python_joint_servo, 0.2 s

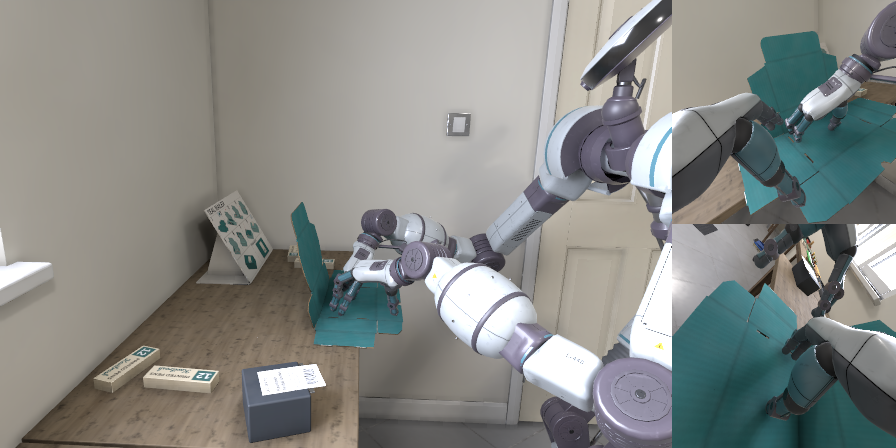R joints 46 32 -17 108 52 -72 -48, 719 -209 804, 33 -11 -94, 38 92 3, 90, tips 22 3 153, 31 114 155, 6 113 154. L joints 63 34 -53 115 36 -52 47, 672 -70 870, 5 -48 -88, -89 37 -25, 119, tips 21 13 152, 30 -130 154, 6 -130 154. Torso joints 440. Base. Camera 794 1027 1333, -3 -97 -24, -100 3 1
right.servo_j([0.800, 0.565, -0.290, 1.879, 0.910, -1.264, -0.835])
right.gripper.move(0.090)
right.move_thumb(0.022, 0.003, 0.153)
right.move_index(0.031, 0.114, 0.155)
right.move_middle(0.006, 0.113, 0.154)
left.servo_j([1.104, 0.594, -0.919, 2.013, 0.621, -0.904, 0.816])
left.gripper.move(0.119)
left.move_thumb(0.021, 0.013, 0.152)
left.move_index(0.030, -0.130, 0.154)
left.move_middle(0.006, -0.130, 0.154)
torso.move(0.440)
base.move(0.000, 0.000, 0.000)

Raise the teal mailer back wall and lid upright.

right.servo_j([0.852, 0.560, -0.285, 1.788, 1.043, -1.342, -0.837])
right.gripper.move(0.087)
right.move_thumb(0.045, 0.004, 0.153)
right.move_index(0.032, 0.109, 0.155)
right.move_middle(0.006, 0.114, 0.154)
left.servo_j([1.139, 0.604, -1.014, 2.070, 0.531, -0.896, 0.651])
left.move_thumb(0.020, 0.014, 0.152)
